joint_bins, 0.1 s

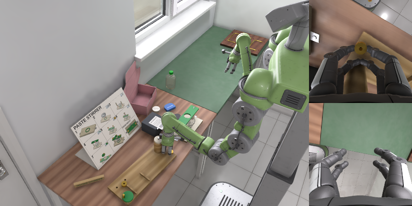R joints 45 -12 51 95 62 -150 89, 386 -500 269, 24 -24 -94, 27 -91 30, 66, tips 19 -41 147, 18 41 147, -18 41 147, -18 -41 146. L joints -5 -2 15 86 137 123 75, 451 162 32, 0 0 -100, -38 92 0, 22, tips 18 19 146, 18 -19 146, -18 -6 142, -18 6 142. Torso joints 789. Base. Camera -28 1017 1275, 41 -62 -67, -83 -56 0

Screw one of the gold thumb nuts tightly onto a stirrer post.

128 128 128 128 128 128 128 134 128 128 128 128 128 128 128 128 128 128 128 128 128 128 128 128 128 128 128 16 128 128 128 128 128 128 128 128 128 128 129 128 128 128 128 128
